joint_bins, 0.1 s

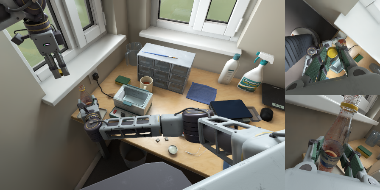R joints 45 14 -82 80 -32 -60 -86, 688 59 117, 96 9 -26, 9 -100 0, 58. L joints 96 28 -84 82 -86 99 154, 624 96 389, -1 0 -100, 99 17 0, 29. Torso joints 389. Camera 102 -27 733, 63 -24 -73, -36 -93 0

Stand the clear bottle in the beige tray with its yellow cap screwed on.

128 128 128 127 127 129 129 124 124 122 125 119 124 122 135 47 128
